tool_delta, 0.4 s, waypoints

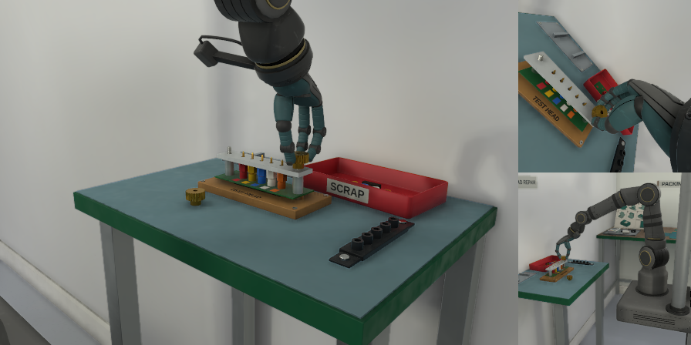R 50 133 561, -1 100 -1, 63 1 78, 18, tips 13 25 104, 20 56 106, 5 56 105. Base. Camera 206, 0 27 96, 100 0 0

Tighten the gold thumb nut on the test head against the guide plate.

R499502500500501586485t501511497i499493498m500494498 B500500500
